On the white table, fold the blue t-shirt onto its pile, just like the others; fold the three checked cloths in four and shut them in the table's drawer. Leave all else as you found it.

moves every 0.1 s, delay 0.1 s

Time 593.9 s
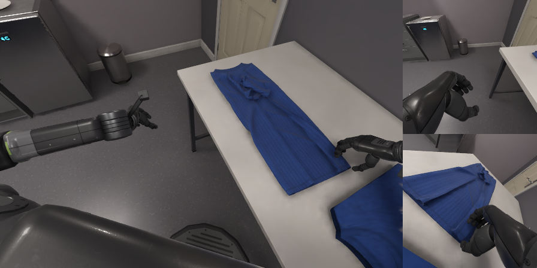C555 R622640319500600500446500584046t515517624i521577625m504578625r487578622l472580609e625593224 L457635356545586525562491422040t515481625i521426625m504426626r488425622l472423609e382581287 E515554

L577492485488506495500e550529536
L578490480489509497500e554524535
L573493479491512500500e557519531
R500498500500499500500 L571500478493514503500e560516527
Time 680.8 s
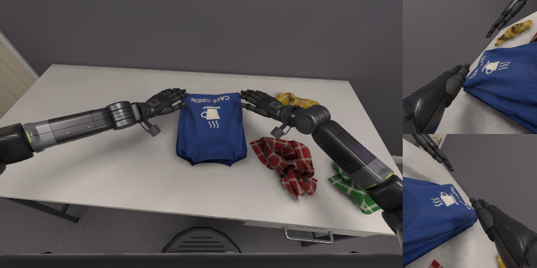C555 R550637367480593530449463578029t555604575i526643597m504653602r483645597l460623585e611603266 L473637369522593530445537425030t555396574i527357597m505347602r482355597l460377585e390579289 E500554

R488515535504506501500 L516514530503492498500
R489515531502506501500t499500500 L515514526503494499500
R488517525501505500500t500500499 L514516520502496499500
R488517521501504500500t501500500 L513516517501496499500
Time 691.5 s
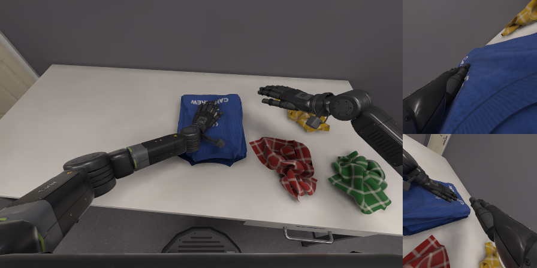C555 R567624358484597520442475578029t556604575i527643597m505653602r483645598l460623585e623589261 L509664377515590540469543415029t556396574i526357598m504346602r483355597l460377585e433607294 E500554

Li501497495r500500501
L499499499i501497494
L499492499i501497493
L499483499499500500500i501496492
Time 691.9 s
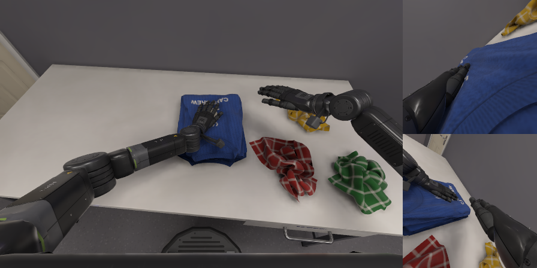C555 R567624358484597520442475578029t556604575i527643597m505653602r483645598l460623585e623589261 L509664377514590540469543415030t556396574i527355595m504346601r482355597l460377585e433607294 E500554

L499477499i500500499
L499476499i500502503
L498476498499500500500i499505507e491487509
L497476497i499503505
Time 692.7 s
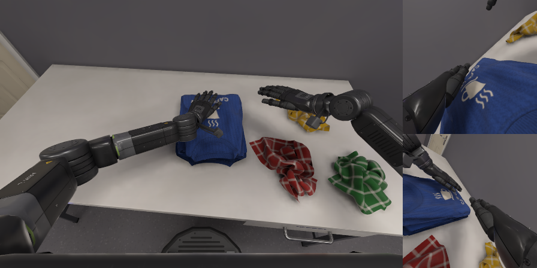C555 R567624358484597520442475578029t556604575i527643597m505653602r483645598l460623585e623589261 L505647375513592537468540414029t556396574i526356597m504347602r483355598l460377585e423599298 E500554

L465478484495502502500e462479498
L463478484495502502500e461476496
L463478484495502502500e463476494
L462478484496502502500e464476491
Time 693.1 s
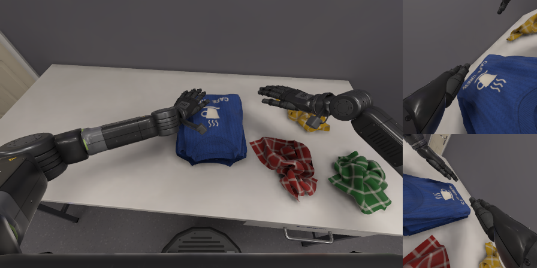C555 R567624358484597520442475578029t556604575i527643597m505653602r483645598l460623585e623589261 L491638369512594532465534413029t556396574i526356597m504347602r483355598l460377585e408591297 E500554

L462478484496502502500e465475489
L462478484495501502500e466474487
L463479484495501501500e468474485
L463479484495502501500
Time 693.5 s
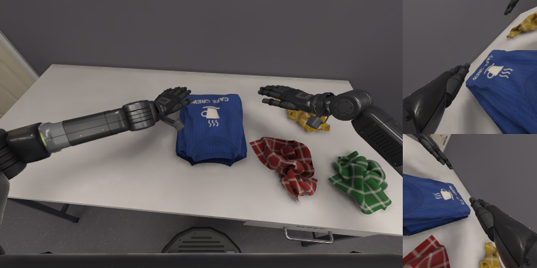C555 R568624358484597520442475578029t556604575i527643597m505653602r483645598l460623585e624589261 L476630362510596526463527411029t556396574i526356597m504347602r483355598l460377585e394581292 E500554

L463479484495502502500
L464478484495502502500
L463478484496501502500
L465479485496501502500
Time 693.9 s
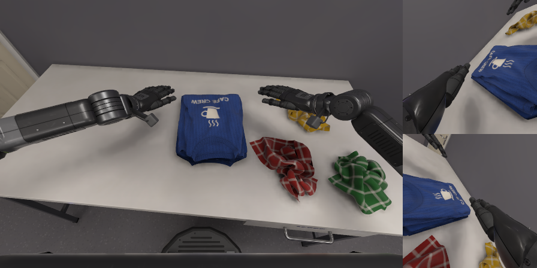C555 R568624358484597520442475578029t556604575i527643597m505653602r483645598l460623585e624589261 L461621356508598519460521411029t556396574i526356597m504347602r483355598l460377585e382571284 E500554

L476486490497501501500
L490493495
hold
hold
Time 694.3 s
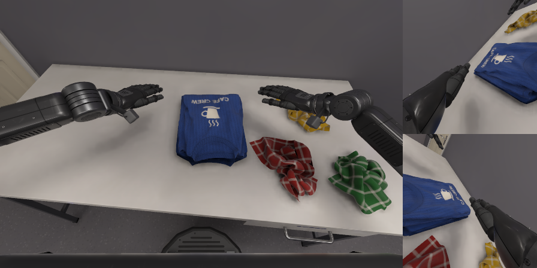C554 R568624358484597520442475578029t556604575i527643597m505653602r483645598l460623585e624589261 L454617352508598516458518411029t556396574i526356597m504347602r483355598l460377585e376565277 E500554

hold
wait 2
L499500500
hold
hold
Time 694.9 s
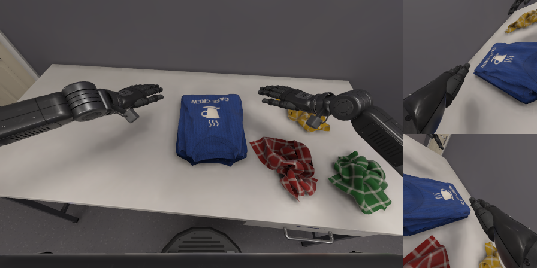C555 R568624358484597520442475578029t556604575i527643597m505653602r483645598l460623585e624589261 L453617353507598516458518411029t556396574i526356597m504347602r483355598l460377585e376565277 E500554

hold
L499499499t502501501i500501501
Lt517516510i499509509m500505505r500502501
Lt522544528i497521519m500516514r501508508l502503503
Lt503573543i495530522m500529519r503520516l505508509
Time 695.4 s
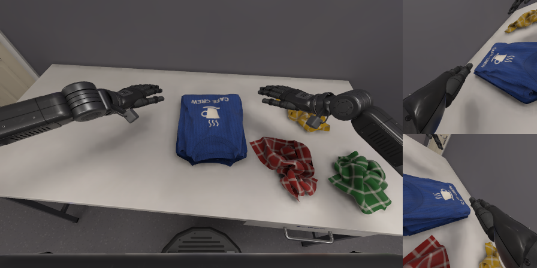C555 R568624358484597520442475578029t556604575i527643597m505653602r483645598l460623585e624589261 L453617353507598516458518411033t566405580i526362603m504350605r483357599l460377585e376565277 E500554

Lt461588541i496522515m500537516r504525518l509515514
Lt442573522i498516508m500527509r504528514l509515513
Lt458542505i499509504m500515503r502518507l506510507
Lt482520497m500506501r501509503l503504503
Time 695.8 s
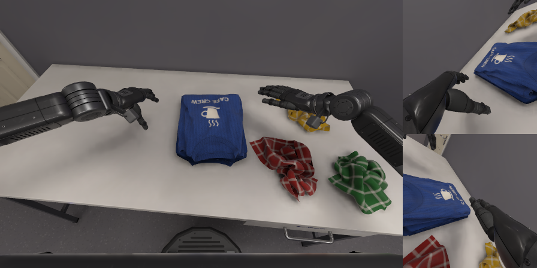C555 R568624358484597520442475578029t556604575i527643597m505653602r483645598l460623585e624589261 L453617353507598516458518411095t530500626i521390623m504389625r487388620l470393600e375565277 E500554

Lt490507497
hold
Rt510492504i499495505m500498502 Lt495501499
Rt523467520i497487513m500487511r501495506l501499501
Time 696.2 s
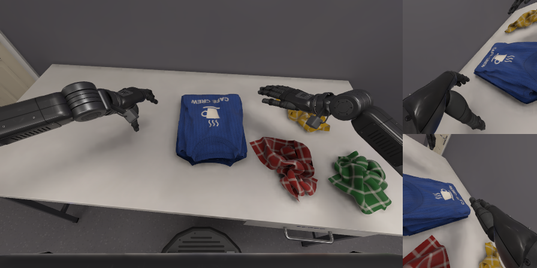C555 R568624358484597520442475578030t556603575i527643597m505653602r483645598l460623585e624589261 L453617353507598516458518411096t516511623i521394624m504393625r488393621l472395602e375565277 E500554

Rt514438538i495473522m499473518r502483515l504495506
Rt479416544i496473519m499470516r503477517l507491510
Rt441416529i498482511m500471511r504471516l509485514
Rt451448511i499487506m500482505l507489509
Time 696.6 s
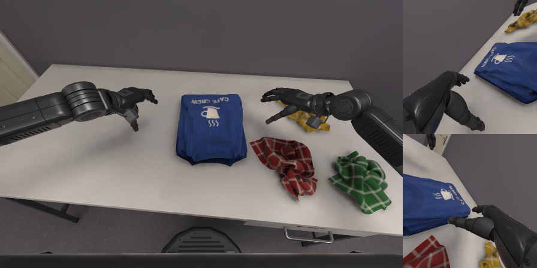C555 R568624358484597520442475578075t561529620i522615620m504622622r485624614l466616593e624589261 L453617353507598516458518411096t515512623i521394624m504393625r488393621l472395602e375565277 E500554

Rt469473498m500488502r501487505
Rt487490497l502496503
hold
B499498500
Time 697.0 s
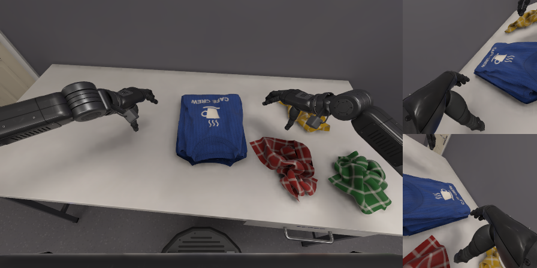C555 R568624358484597520442475578096t517489623i521606624m504607625r487607622l471606601e624589261 L453617353507598516458518411096t515512623i521394624m504393625r488393621l472395602e375565277 E500554

B497491498
B494481497
B490470495
B487461493
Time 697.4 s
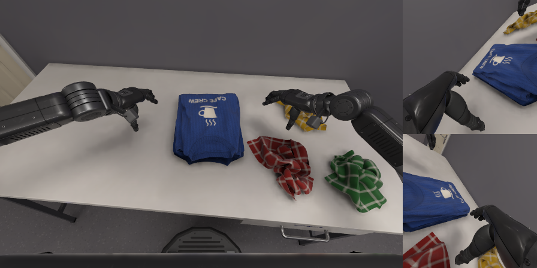C555 R568624358485597520442475578096t515488623i521606624m504606625r487607622l472604602e624589261 L454618352508598516459518411096t515512623i521394624m504393625r488393621l472395602e376565277 E500554

B484453491
B481446491
B480441490
B479438489
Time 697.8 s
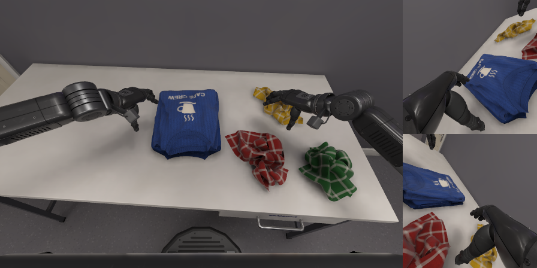C555 R568624358485597520442475578096t515488623i521606624m504606625r487607622l472604602e621589262 L454617352507598516458518411096t515512623i521394624m504393625r488393621l472395602e373565278 E500554

B478436489
B478436489
B478437489
B480442490
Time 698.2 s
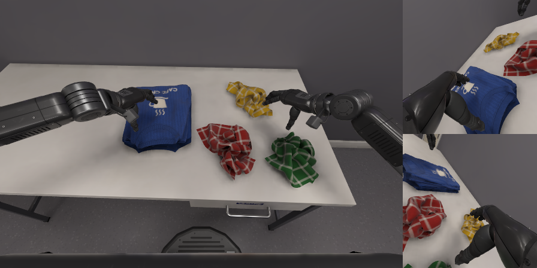C555 R568624358484597520442475578096t515488623i521606624m504606625r487607622l472604602e620589263 L453617353507598516458518411096t515512623i521394624m504393625r488393621l472395602e372565278 E500554

B482447491
B484453492
B486461493
B490471495
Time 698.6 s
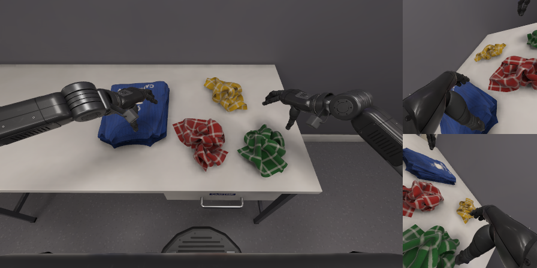C554 R567624358484597520442474578096t515488623i521606624m504606625r487607622l472604602e620589263 L453617353507598516458518411096t515512623i521394624m504393625r488393621l472395602e372565278 E500554

B493480496
B497491498
hold
hold
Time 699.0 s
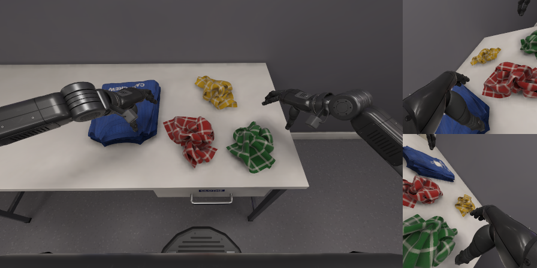C554 R567624359484597520442474577096t515488623i521606624m504606625r487607622l472604602e622589262 L452617353507598516459518411096t515512623i521394624m504393625r488393621l472395602e374565277 E500554

hold
hold
hold
hold
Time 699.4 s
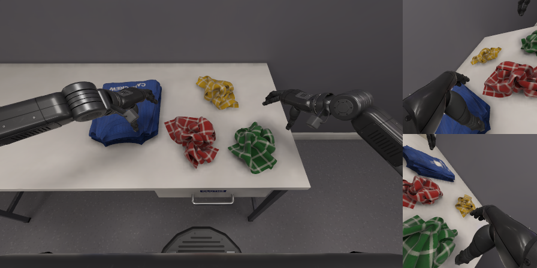C555 R568624358485597520442475578096t515488623i521606624m504606625r487607622l472604602e624589261 L453617353507598516458518411096t515512623i521394624m504393625r488393621l472395602e376565277 E500554

hold
hold
hold
E500502
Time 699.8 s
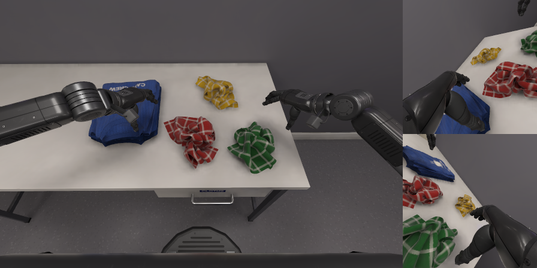C555 R568624358484597520442475578096t515488623i521606624m504606625r487607622l472604602e624589261 L453617353507598516458518411096t515512623i521394624m504393625r488393621l472395602e375565277 E500554

E500509
E500513
E500512
hold
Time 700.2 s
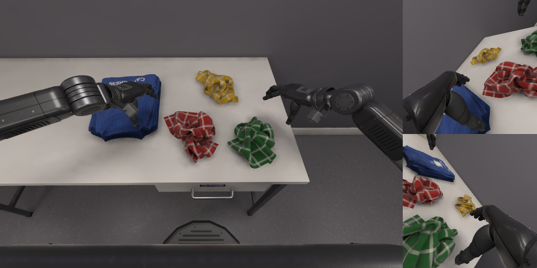C556 R568623359484597520442475578096t515488623i521606624m504606625r487607622l472604602e624588262 L453617353507598516458518411096t515512623i521394624m504393625r488393621l472395602e375564278 E500556

hold
hold
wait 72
R497499498499502499500t500502501i500498501m500498501r500498500l500498501 L507503494499496500500t500498501i500503501m500504500r500504500l500502501
R493499496498505499500t500504501i500496501m500496500r500497500 L515507489498492500500t500495502m500503500r500503500
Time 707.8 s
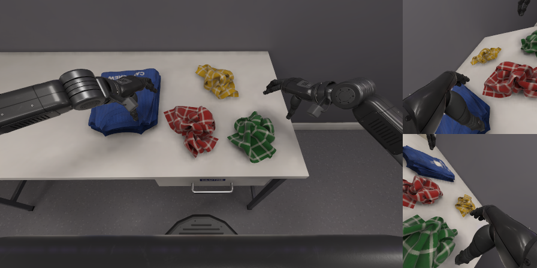C557 R568623359484597520442475578096t515488623i521606624m504606625r487607622l472604602e624588262 L453616353507598516459518411096t515512623i521394624m504393625r488393621l472395602e375564278 E500557

R491498495498506499500t500504501i500496501m500496500r500496500l500497502 L520509485498491500500i500504501m500505500r500505500l500503502
R492498495498506499500t500505501m500498500r500498500l500500501 L519509486498490500500t500493501m500500501r500506500l500504502
R492498495498506499500i500500499m500496500r500496500l500499501 L519509486498490501500t500490502i500503501m500501501l500504502
R491499495497506498500t500504500i500502499m500495500r500495500l500497502 L519509486498490501500t500497500i500504500m500505500r500503500l501500500
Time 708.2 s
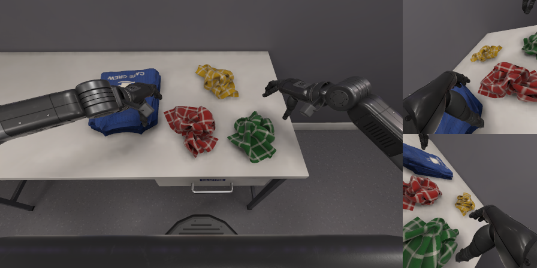C557 R565623358487597518448478582092t515493624i521598627m504602625r487603622l472602604e623589262 L460620349506599514470515406093t515506625i521399625m504397625r488399621l472399604e379569282 E500557

R491499496497506498500t500503500m500495500l500496502 L519509486498490500500t500498499i500504500m500508499r500504500l500502501
R492498496498506499500t500504500i500501498m500495500r500495500 L518510485498490500500i500505499m500510499r500506500l500506503
R492498496498506499500t500501500i500504499m500499500r500497500l500498501 L518509486498490500500t500498500m500505500l500507503
R492498495498506498500t500506501m500498500r500497500l500499501 L518509485497491501500t500495500i500504500m500505500r500505500l500507503e520513515
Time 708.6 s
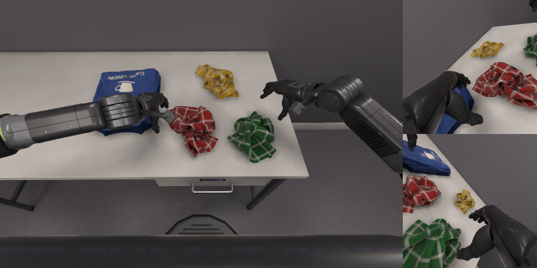C557 R562623356490598516455482587084t515497624i521596627m504596625r487597622l472597606e621591264 L467624343503599512483512402081t515501624i521404626m504405625r488405621l472403606e386575288 E500557

R491498496498505498500t500504500i500500499m500496500r500496500l500497501 L518509486497491501500i500505500m500505500r500505500l500502501e522512515
R491498496498505499500i500494499m500495500r500495500l500497501 L519510486498490500500i500505500m500505500r500505500l500505501e524513515
R491498496497506499500t500502499i500491499m500495500r500496500l500497501 L519510486498490500500t500496500i500505500m500505500r500505500e525516513
R491498495497506499500t500503499i500491499m500495500r500495500l500496502 L519509486498490500500t500496500i500505500m500505500r500505500l500506500
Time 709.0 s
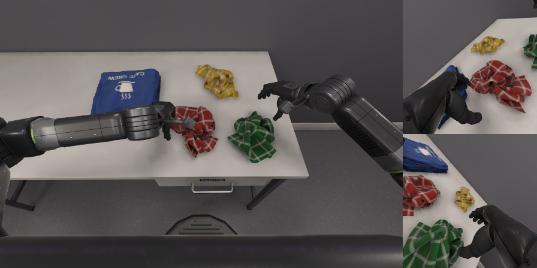C557 R559622355494599513461485591076t515502625i521595626m504592625r487592622l472593608e619593266 L475628338502600509497509400070t515496625i521410625m504412625r488411621l472410609e395581293 E500557

R491498495498506498500t500504500i500495500m500496500 L518509486497490501500t500496500i500505500m500505500r500505500
R492498495498506498500t500504500m500499500r500495500l500495501 L517510486497490501500t500496500i500505500m500505500r500505500l500505500
R491499496497506499500t500509500i500496500m500497500 L517511488498491500500t500496500i500505500m500505500r500504500
R491498496497507499500t500505500i500495500m500495500r500496500l500497500 L516513489498492500500t500496500i500505500m500505500r500505500l500505500
